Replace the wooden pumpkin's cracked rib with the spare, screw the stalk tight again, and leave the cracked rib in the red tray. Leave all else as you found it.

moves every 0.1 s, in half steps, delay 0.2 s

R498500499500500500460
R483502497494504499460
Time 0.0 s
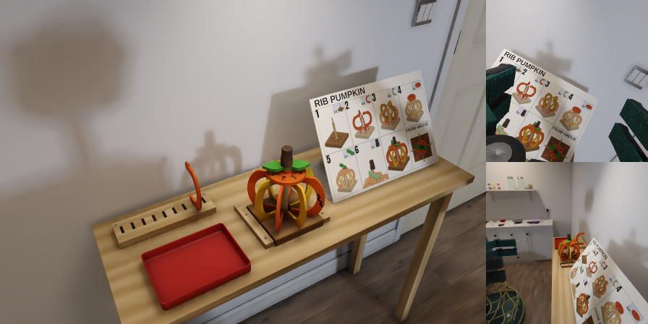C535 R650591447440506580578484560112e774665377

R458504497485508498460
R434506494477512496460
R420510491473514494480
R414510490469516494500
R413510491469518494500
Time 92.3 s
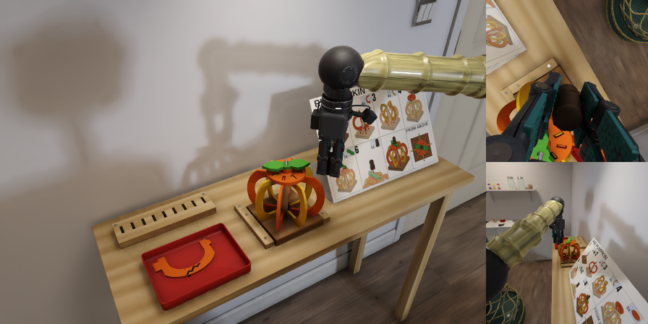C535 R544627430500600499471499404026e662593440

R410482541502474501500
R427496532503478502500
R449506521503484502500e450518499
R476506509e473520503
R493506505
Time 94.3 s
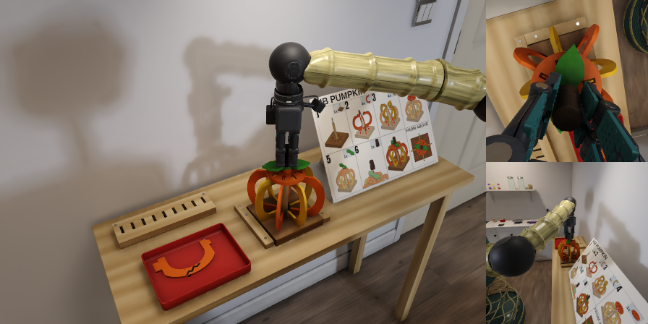C535 R525631439500600500494500400026e643598440

hold
R500502500500542500500
R500502500500586500500
R500502500501604498500
R500502500501606498500
R500502500501606498500e503484495
R500502500501604498500
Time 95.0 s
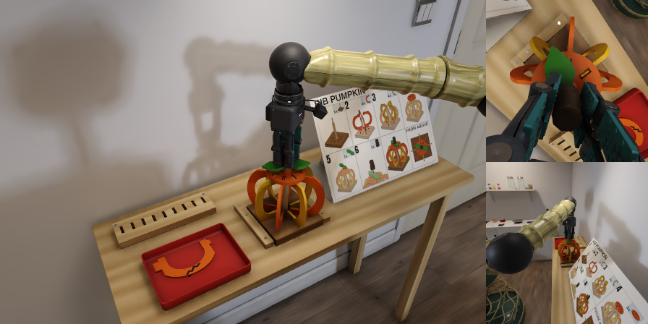C535 R525631439500600500437500422026e644593439

R501502498501604498500
R501502498501604498500
R500502500501606498500
R500502500501606498500
R500502500501604498500
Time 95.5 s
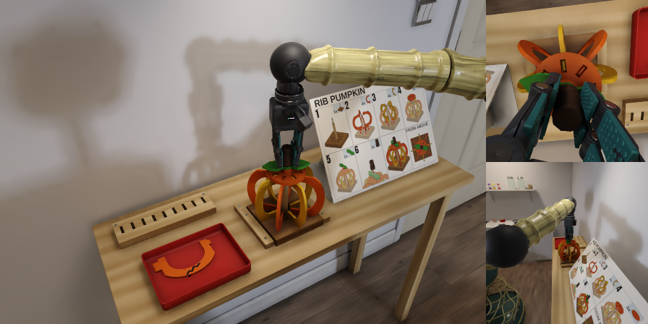C535 R525631439499600500400499510026e645587437

R500502500499604497500
R500502500499604497500e498476487
R500502500499606497500
R500502500499606497500
R500502500499604497500
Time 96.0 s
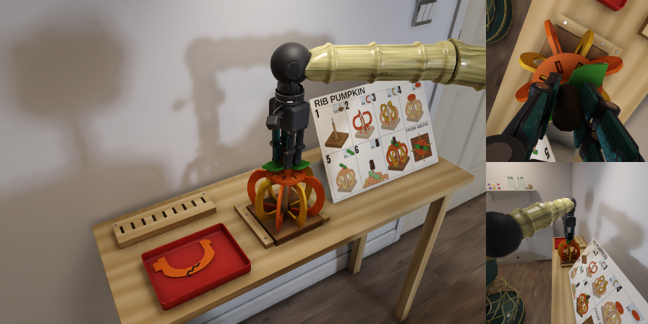C535 R525631439499600500453500588026e646579433

R500502500501604498500
R500502500501606498500
R500502500501606498500e497472485
R500502500501604498500
R500502500501604498500
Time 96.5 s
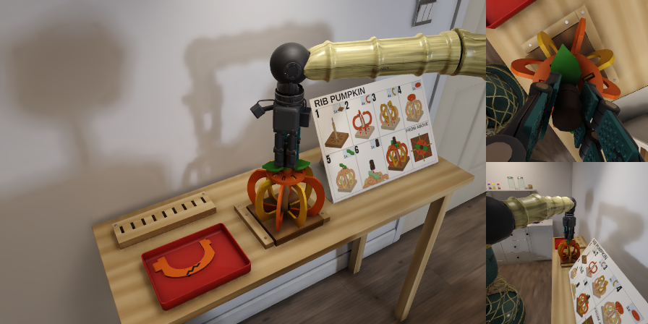C535 R525631439500600500549500587026e645571429

R500502500501608498500
R500502500501610498500
R500502500501610498500
R500502500499610497500
R500502500499610497500
